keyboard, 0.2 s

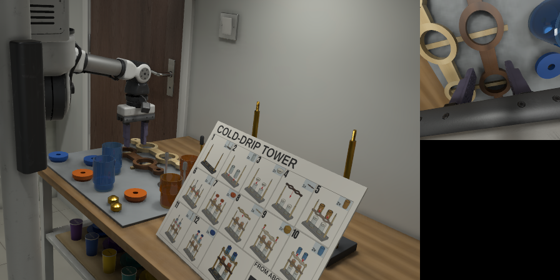R -200 471 1413, 0 100 0, -76 0 -65, 50. Base. Camera 548, 2 30 95, 100 -8 0

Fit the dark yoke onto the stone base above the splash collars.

> f14
